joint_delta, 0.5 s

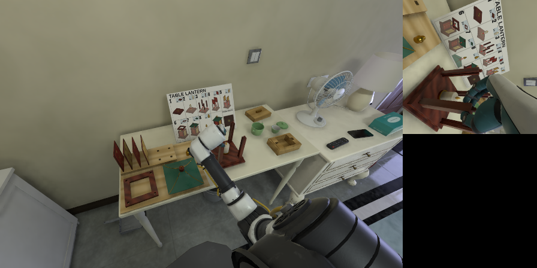R joints 10 16 105 -22 -84 2, 446 -432 190, -15 -54 -83, 96 -27 0, 14, tips 16 32 124, 23 61 125, 7 61 125, -10 40 62, -20 38 57. Torso joints 445. Base. Head -34 43. Camera 60 -51 752, 60 -41 -69, -57 -82 0

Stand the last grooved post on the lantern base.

R492497487495519509486t501511497i499495499m500496498r500500500l500501500 B500500500
